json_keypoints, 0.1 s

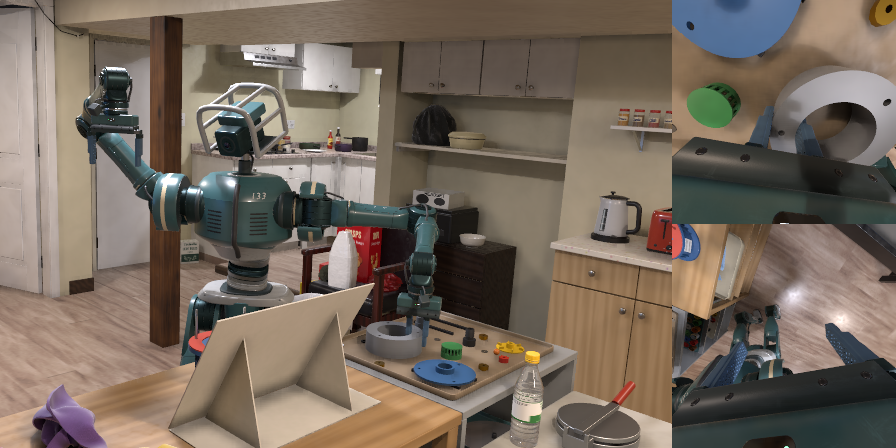R 297 -291 467, 0 0 -100, 0 -100 0, 110. L 326 526 40, 1 0 -100, -18 -98 0, 29. Base. Camera 2036 377 652, -98 -5 -18, -6 100 5
{"right": {"points": [297.0, -291.4, 587.1, 296.9, -226.5, 467.0, 297.0, -356.5, 467.1]}, "left": {"points": [325.4, 526.7, 159.8, 321.9, 502.3, 39.8, 330.6, 550.6, 39.7]}, "base": [0.0, 0.0, 0.000]}

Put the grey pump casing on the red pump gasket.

{"right": {"points": [296.7, -292.0, 587.1, 296.6, -227.0, 467.1, 296.7, -357.0, 467.1]}, "left": {"points": [333.3, 511.4, 190.8, 330.6, 493.7, 70.8, 337.8, 528.5, 70.7]}, "base": [-0.1, 0.3, 0.000]}
